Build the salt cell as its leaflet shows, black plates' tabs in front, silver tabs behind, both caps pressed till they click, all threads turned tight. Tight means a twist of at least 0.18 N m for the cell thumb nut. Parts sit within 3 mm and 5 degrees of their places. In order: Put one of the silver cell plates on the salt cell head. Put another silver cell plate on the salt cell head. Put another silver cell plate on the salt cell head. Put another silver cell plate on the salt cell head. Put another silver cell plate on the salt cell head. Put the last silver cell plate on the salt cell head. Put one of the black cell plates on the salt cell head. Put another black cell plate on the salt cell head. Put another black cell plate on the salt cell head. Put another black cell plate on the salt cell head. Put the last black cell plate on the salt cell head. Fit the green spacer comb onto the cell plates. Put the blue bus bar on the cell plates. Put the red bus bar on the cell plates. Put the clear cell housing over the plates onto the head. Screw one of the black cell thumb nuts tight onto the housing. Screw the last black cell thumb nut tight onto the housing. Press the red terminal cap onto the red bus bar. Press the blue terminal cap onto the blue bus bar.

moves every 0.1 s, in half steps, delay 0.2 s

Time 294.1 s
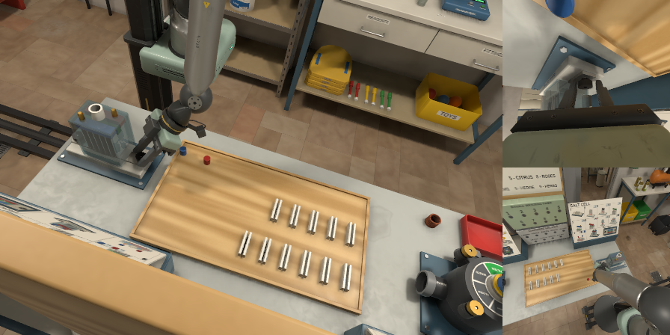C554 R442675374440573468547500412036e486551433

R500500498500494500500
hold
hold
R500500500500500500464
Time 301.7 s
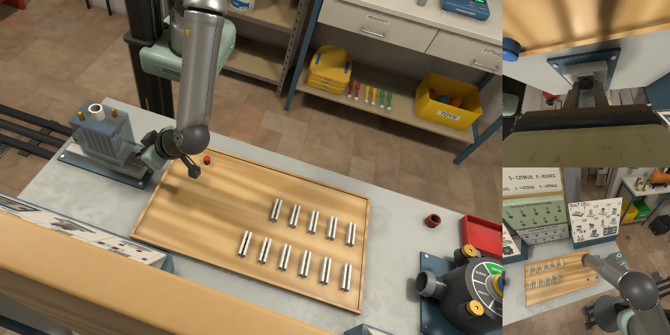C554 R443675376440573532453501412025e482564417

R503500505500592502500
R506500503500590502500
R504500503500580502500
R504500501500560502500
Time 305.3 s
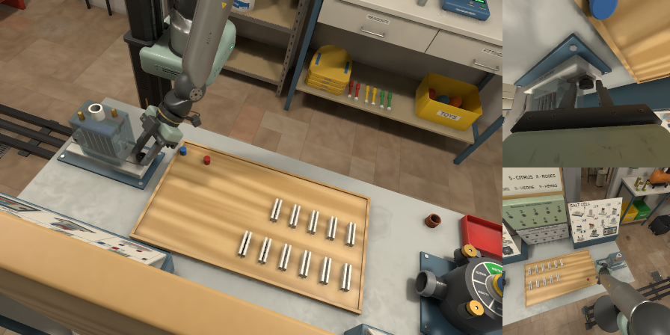C554 R443675374447573458562500421036e495551435

R500500500
hold
R498500500500510500500
R498500500500524500500e525514497
R498500500500538500500e502510488
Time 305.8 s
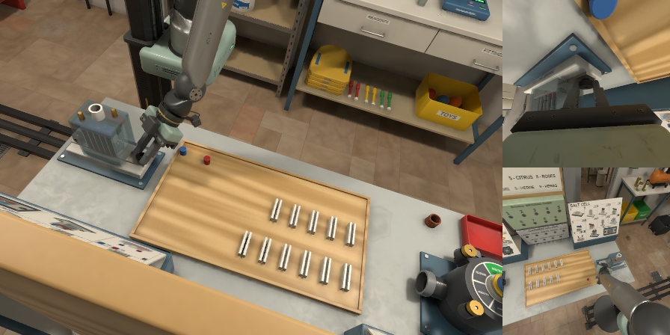C554 R443675374446573458561500421025e495551435

R498500500498548500500e467504475
R498500502498552500500
R498500502498562502500
R497500504498580502500
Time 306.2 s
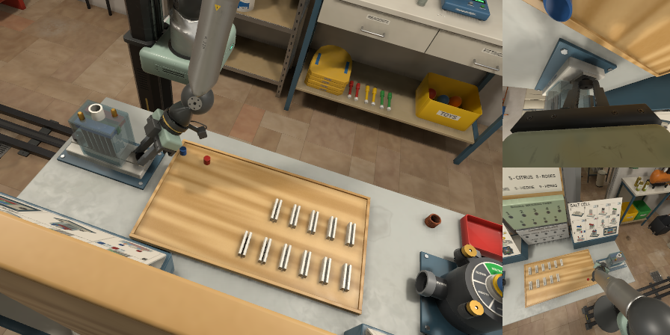C554 R443675375436573477534500406025e494553433

R499500506498590500500
R499500506498592500500
R501500506500592502500e461550444
R501500506500592502500e447550448
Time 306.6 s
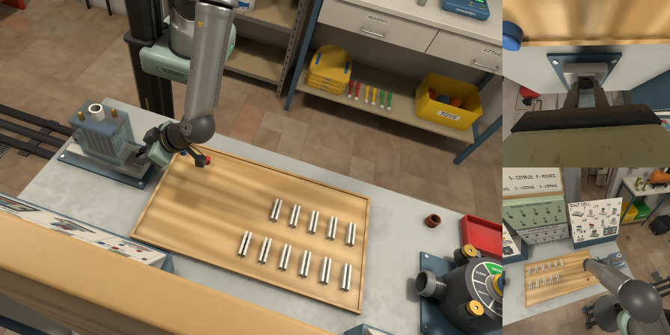C554 R443675376435573519473500404025e489560423

R503500506500592502500
R503502505500592502500
R503502505500592502500
R505502505500590502500
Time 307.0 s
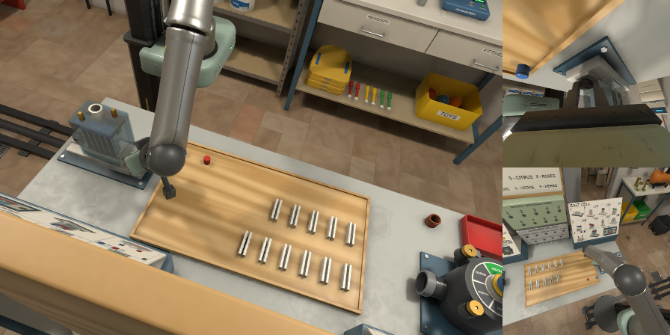C554 R443675377463573557417500445025e478571412

R504502503500576500500
R504502503500552500500
R502500502500530500500
hold
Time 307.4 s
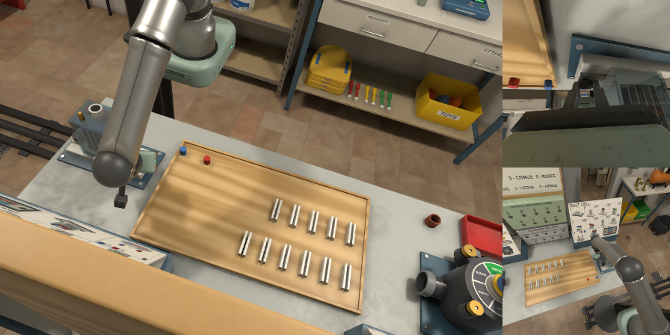C554 R444675377502573568400500503025e467578406

hold
R502500502500500500511
hold
hold
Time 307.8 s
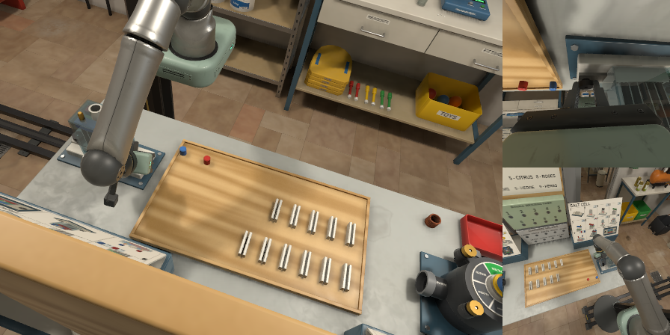C554 R444675377508573568401500511026e464578406

hold
R498500500500498500500
R498500500500484500500
R498500500500464500500
R498500502500434502500
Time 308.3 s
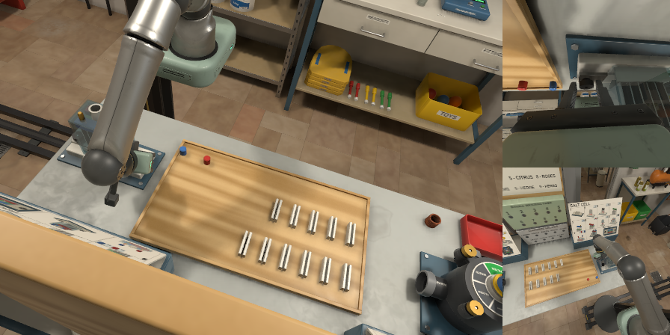C554 R444675377508573568401500511036e464578406

R494500499500408502500
R496498497500396500500
R495500495500392500500
R495498495500390502500e549440553
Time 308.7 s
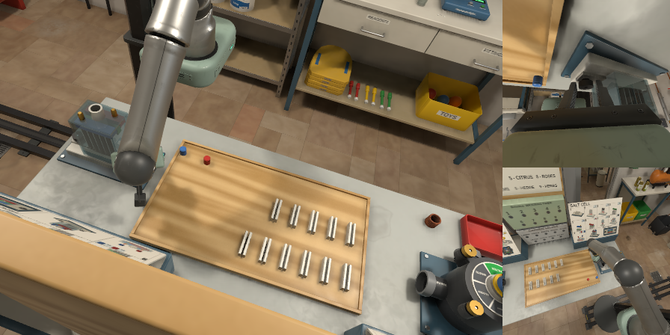C554 R443675377476573563407500464036e474575408

R497498494500390502500
R499498492500392500500
R501500492500394500500
R503500494498410500500
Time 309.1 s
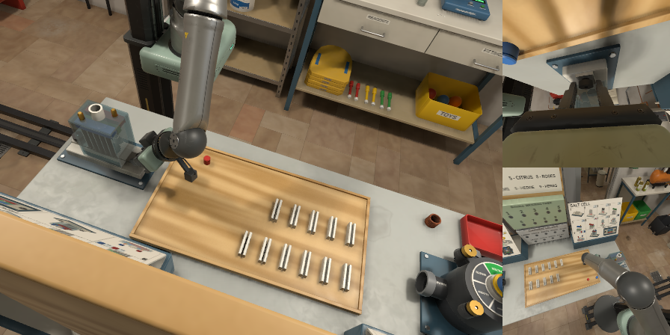C554 R442675376436573525463500407036e485563419

R505500497498430500500
R503500496500438500500
R502500498500444500500
R502498500500454500500
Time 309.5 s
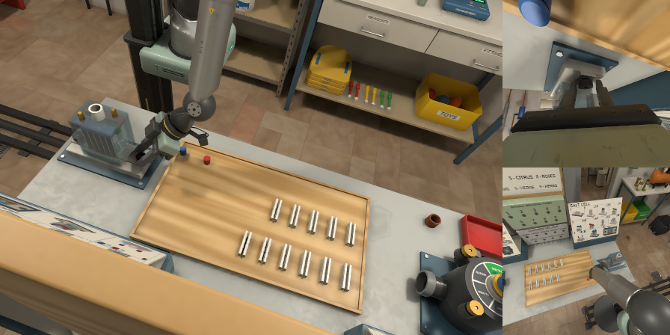C554 R442675375435573479530499405036e492554431

R502500500502470500500
R500500500500486500500
R500500498
R500500498500500500500
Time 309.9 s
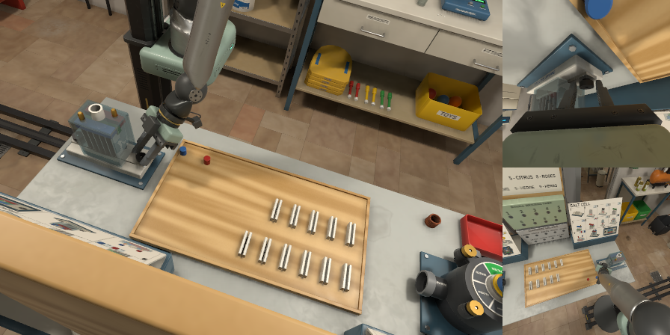C554 R443675375446573459560500420036e494551435

hold
hold
R498500500500500500464
hold
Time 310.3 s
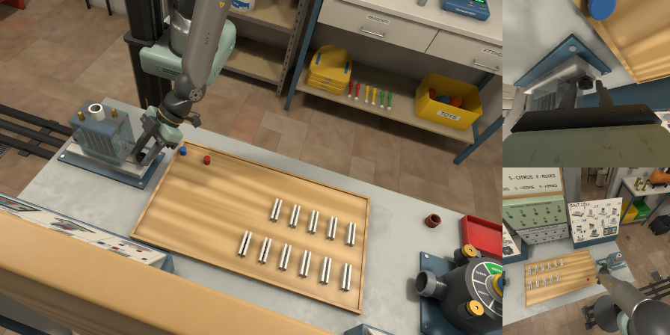C554 R443675374447573458562500421036e493551435

R500500500
hold
hold
R500500502500508500500
R500498502500522500500
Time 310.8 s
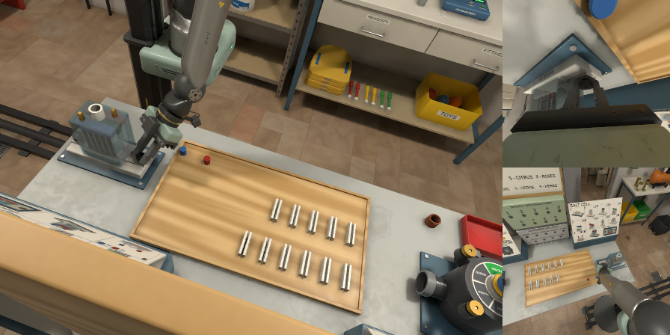C554 R443675374447573458562500421025e493551435

R498498500500536500500e518514490
R498498500500548500500e481508479
R500498502500552502500e463508473
R498498502498560502500
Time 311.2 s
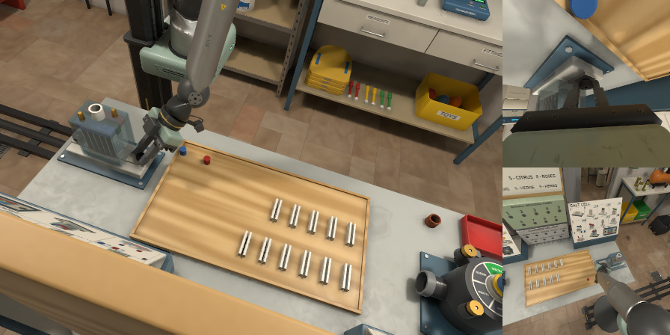C554 R443675375441573467548500412025e496553434

R499498504498576502500
R499498506498588502500
R501500506498592502500
R501500506498592502500
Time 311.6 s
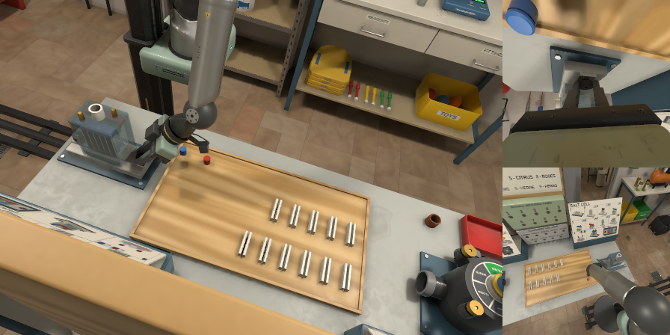C554 R442675375432574500501500400025e489557426

R503500505500592502500e449550446
R503500505500592502500
R503500505500592502500
R505500505500592502500
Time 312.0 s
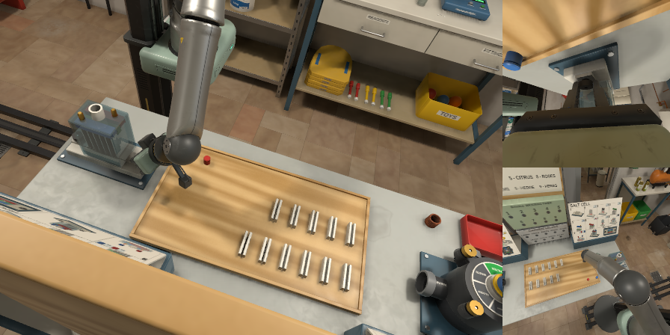C554 R443675376449573544435501424025e481568414

R506500503500588502500
R506500503500576502500
R504500501500554502500
R502500500500532502500
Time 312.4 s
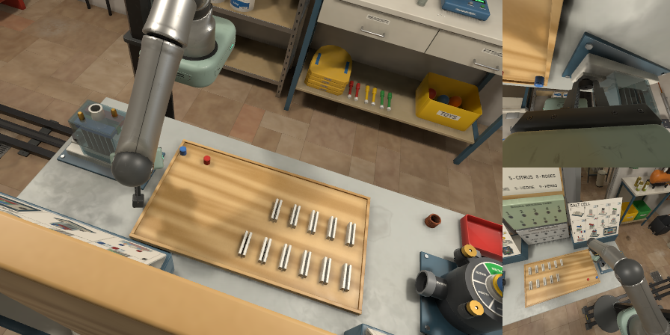C554 R444675377489573567401501484025e469577407

R502500500502514502500
hold
hold
R500500500500500500500
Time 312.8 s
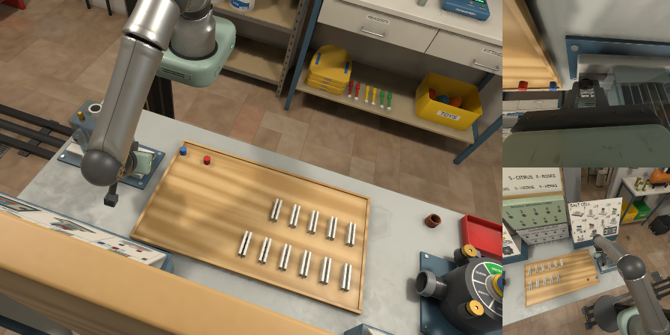C554 R444675377508573567401500512025e464578406

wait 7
R500500500500500500511
hold
hold
hold
R498500502500496500500
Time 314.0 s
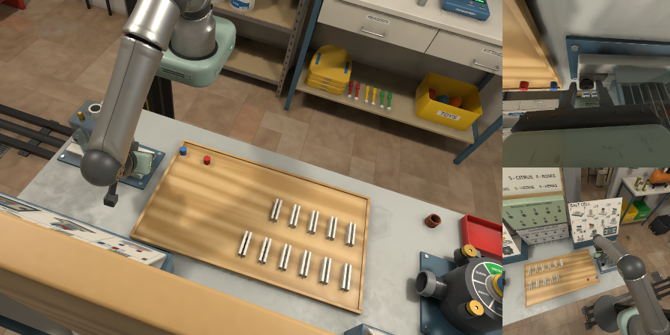C554 R445675377509573567401501512036e464578406

R498500502500482502500
R498500502500462502500
R498500502500434500500
R496500499500408500500
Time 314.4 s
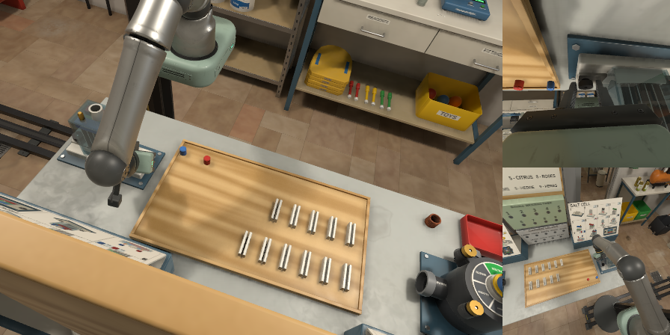C554 R444675377501573568400500502036e465578406

R496498497500396502500
R495498495500392502500
R495498493500390500500
R497498494500390500500
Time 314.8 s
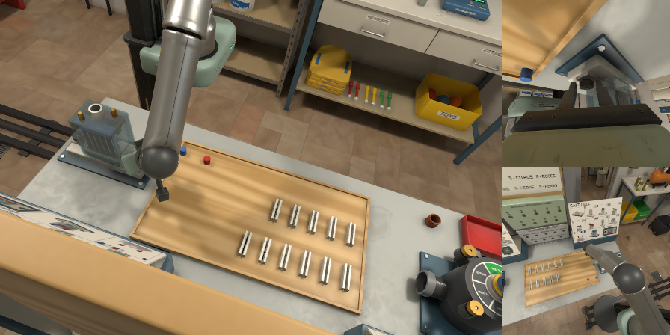C554 R443675377458573553422500438036e477572410

R497498494500390502500
R499498492498394502500e530446563
R503500494500412500500
R503500496500430500500
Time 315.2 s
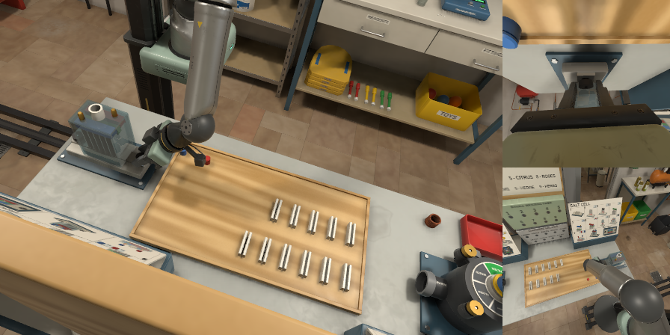C554 R442675375432573504493500400036e488560423

R503500496500438500500e539486538
R504500499500444500500
R504500501500454500500e511490520
R502500500500470498500
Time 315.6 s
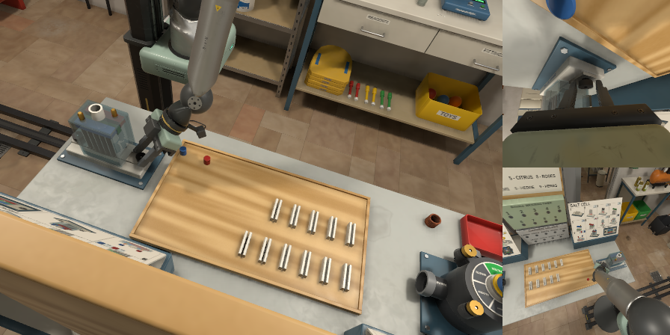C554 R442675374439573469546500411036e494553433

R500500498500486500500
R500500498
hold
R498498500500500500464
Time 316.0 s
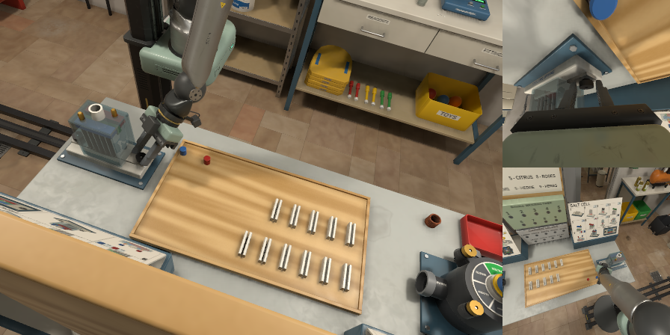C554 R443675374446573458562500421036e494551435

hold
R500500500
hold
hold
R500500500500510500500
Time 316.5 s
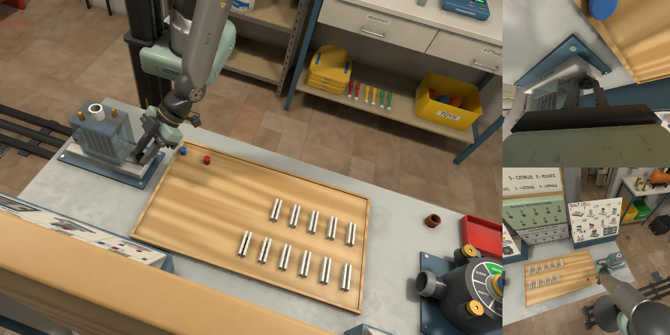C554 R443675374446573458562500421025e494551435

R498500500500522500500
R498498500498536500500
R498500500498546500500e479506479
R498500502498550500500
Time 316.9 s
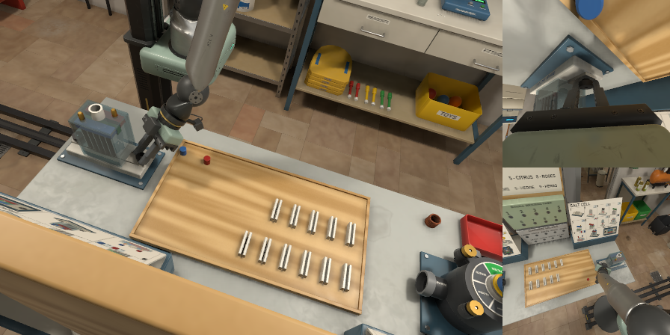C554 R443675375442573465552500415025e497553435

R498498502498558500500
R497500504498574500500e470528455
R499500504498588500500
R499500506498592502500
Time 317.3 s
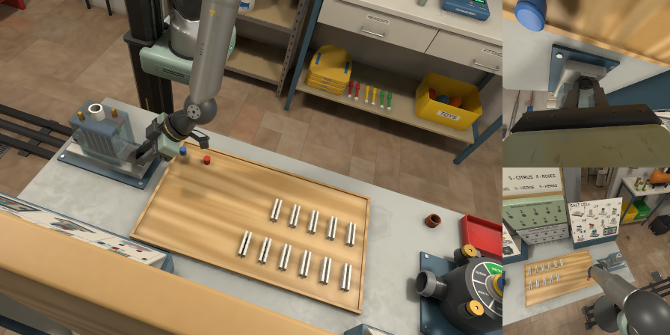C554 R443675375432573493511500401025e492555429

R501500506498592502500
R501500506500592502500e451550447
R503500505500592502500
R503500505500594502500
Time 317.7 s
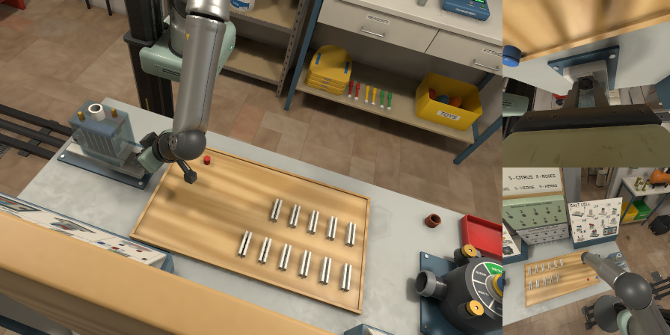C554 R443675376444573538444500417025e485565417

R503500505500592502500
R505500505500588502500
R504500503500578502500
R504500503500558502500
